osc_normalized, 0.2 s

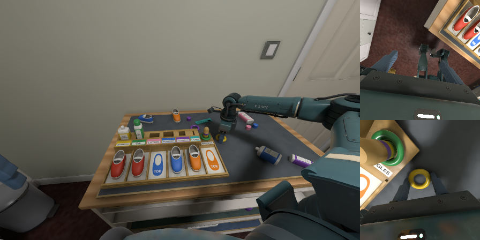R 428 -427 22, 1 0 -100, 65 -76 0, 53. L 329 237 252, 0 0 -100, 0 -100 0, 110. Base. Camera 109 -37 461, 73 -35 -59, -43 -90 0

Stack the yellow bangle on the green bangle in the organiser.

[0.000, 0.000, 0.000, 0.000, 0.000, 0.000, 0.17, 0.000, 0.000, 0.000, 0.000, 0.000, 0.000, -1.00, 0.000, 0.000, 0.000]
